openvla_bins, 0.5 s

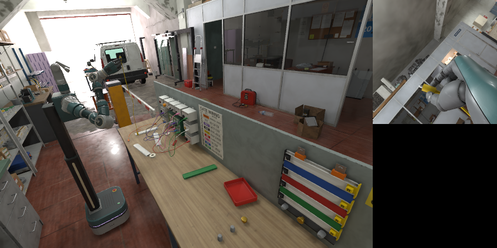R -488 -473 1327, 48 -66 58, 72 -8 -69, 3, tips 16 34 124, 16 59 126, 7 45 64, -10 42 57, -21 41 52. Base. Camera 1763, -11 -89 -44

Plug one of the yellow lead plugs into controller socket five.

128 128 128 128 128 128 1 127 129 128 128 128 128 128 128 128 128 128 128 128 128 128 124 171 128
